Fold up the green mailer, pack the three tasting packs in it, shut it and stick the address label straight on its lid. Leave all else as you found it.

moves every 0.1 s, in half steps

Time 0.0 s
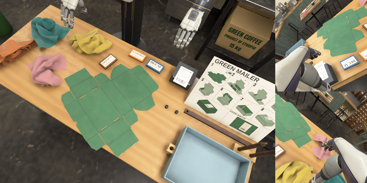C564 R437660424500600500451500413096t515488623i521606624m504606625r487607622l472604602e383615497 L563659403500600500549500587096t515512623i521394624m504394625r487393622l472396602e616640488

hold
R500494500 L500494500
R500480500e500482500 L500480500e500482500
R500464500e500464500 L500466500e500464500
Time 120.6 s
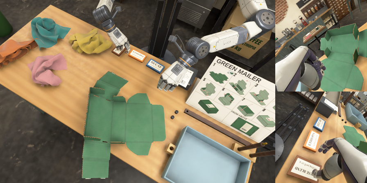C564 R491706419502600508577503436054t515513625i524579625m506584625r490540566l479539559e471682506 L536670339473595483561531573000t521456580i518452625m506457574r490459566l478461560e640631399

R547476404490530518500t500509500i500489500m500488500e523530418
R545478405489530516500t500509500i500494500m500488500e529528412
R541480405489530516500t500500499i500498500m500499500e535526411
R540484403489530516500t500505499i499495499m500497499r500501499l500501499e542522407
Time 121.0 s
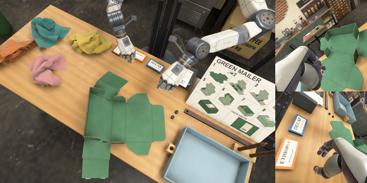C564 R500702399490600501560507420034t516522625i524569626m506571625r490540566l479539559e476688487 L536671339473595483561531573000t521456580i518452625m506457574r490459566l478461560e640631399

R539486402490528518500t500501500i500499500m500499500r500501500l500501500e546516407
R538488400488528519500t500507499i500497499m500495499r500500499
R534490398490528518500t499502500i500502500m500497500r500500501l500500501
R531492397489530516500t500504500i500499500m500499500
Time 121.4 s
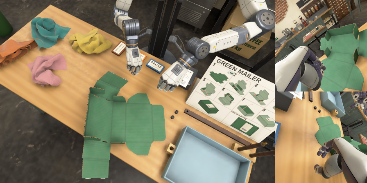C564 R506699380479598498543507410027t516525624i524566625m506569625r490540565l479540559e486690467 L536671339473595483561531573000t521456580i518452625m506457574r490459566l478461560e640631399

R526498396489530516500t500498501i500502501m500501501
R519502395489528516500t500503500i500498500m500498500r500500499l500500499e535482418
R504506395490528518500t500499500i500501500m500499500r500499500l501500500e519472419
R485510397490530515500e507466423
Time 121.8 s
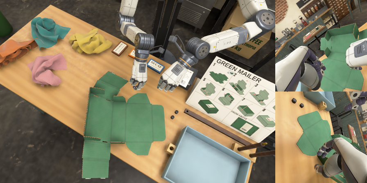C564 R510698355465594497519504402025t515527624i524566625m506568625r490540565l479539559e494686448 L536671339473595483561531573000t521456580i518452625m506457574r490459566l478461560e640631399

R459512413491528512500r500500501l500500501e500468442
R429512437493526511500e487476463
R430510465495518508500
R459506487
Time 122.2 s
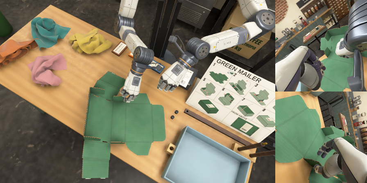C564 R498700341458591500501501400027t515526624i524568625m506568625r490540566l478539560e492681439 L536671339472595483561531573000t521456580i518452625m506457574r490459566l478461560e640631399

R487504498498502501500
hold
hold
R494516501t500503500i500499500m500499500
